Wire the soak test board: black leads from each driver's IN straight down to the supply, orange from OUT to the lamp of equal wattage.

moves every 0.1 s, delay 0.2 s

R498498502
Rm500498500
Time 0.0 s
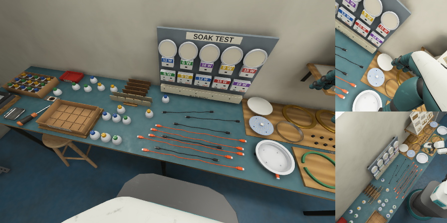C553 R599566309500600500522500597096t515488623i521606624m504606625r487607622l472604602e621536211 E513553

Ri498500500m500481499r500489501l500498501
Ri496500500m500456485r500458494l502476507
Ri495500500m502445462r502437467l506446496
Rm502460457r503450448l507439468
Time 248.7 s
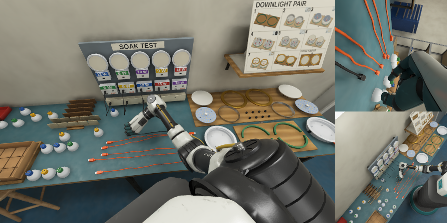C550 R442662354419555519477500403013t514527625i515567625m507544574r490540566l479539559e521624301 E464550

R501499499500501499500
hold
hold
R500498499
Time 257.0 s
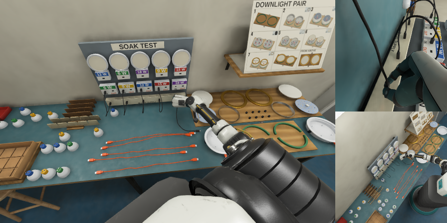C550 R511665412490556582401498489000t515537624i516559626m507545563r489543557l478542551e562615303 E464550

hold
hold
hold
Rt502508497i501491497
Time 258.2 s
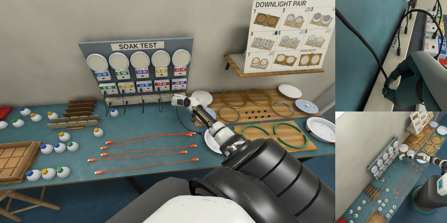C550 R511665414497556583400499497000t516537624i516559626m507545563r490543556l478542551e560617302 E464550

R499498506
R499498504500500500500
R499498502t500511497i502487496
Rt500513496i502485495
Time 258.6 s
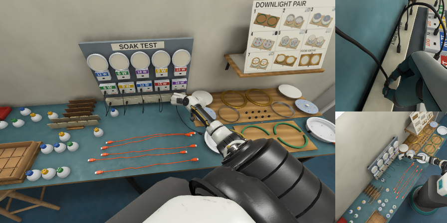C550 R511665416498556582400499498000t516537624i515559626m507545563r490543556l478542551e557617303 E464550

Rt500515495i503483494
R500498502t501520492i504478491m500500501
R501498503t502530486i506468484
R503498505t503533483i507466481
R502498507i507465481
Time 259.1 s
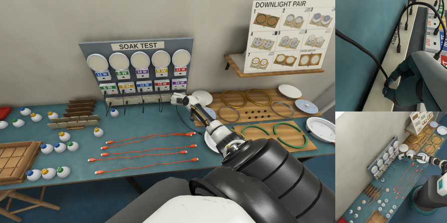C550 R511665417498557582400498498000t516538624i516559626m507545563r490543556l478542551e557617304 E464550

R501498508
Rm500500499
hold
hold
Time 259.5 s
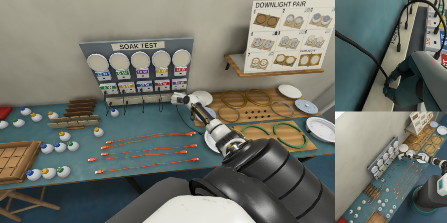C550 R511665418497557582400498498000t516539624i516559626m507545563r490543556l478542551e556617306 E464550

hold
R501498502t502524489i505472487
R500498501t500509497i501490497
Rt500499500i500501500
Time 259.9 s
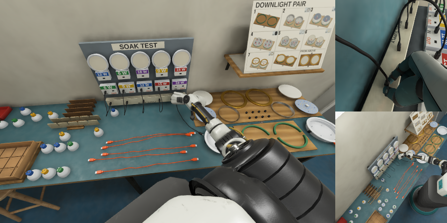C550 R511665418497557582400498498000t516539624i516559626m507545562r490543556l478542551e556617306 E464550

R500498500500500500500t500497500i500503500
R499498500500499499500t500495500i500504500
R499498499t500491500i499506499m500499505r500498503l500500503
R499498497501497499500i499506499m500499504r500497504l500499503
